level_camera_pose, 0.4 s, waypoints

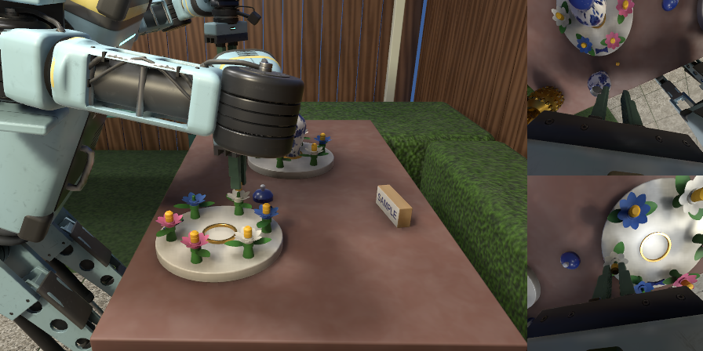R -54 365 804, 0 100 0, -35 0 -94, 13. L -97 206 1164, -1 100 0, -67 -1 -74, 22. Base. Camera 461, 0 40 92, 100 1 0
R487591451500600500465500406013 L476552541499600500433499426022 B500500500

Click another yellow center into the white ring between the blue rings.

R487592451500600500465500406006 L476552541500600500432500426022 B500500499
